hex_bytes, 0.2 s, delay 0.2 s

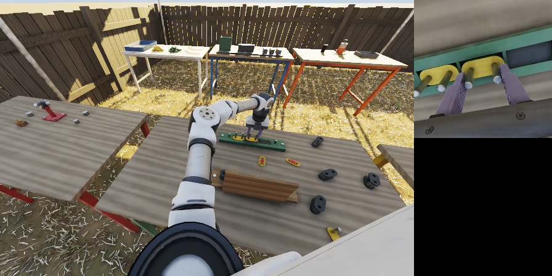R 267 554 576, 1 100 0, 98 -1 -22, 48. Base. Camera 618, 0 71 71, 100 0 0

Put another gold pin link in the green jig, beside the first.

80280582D800800800A7A800800800
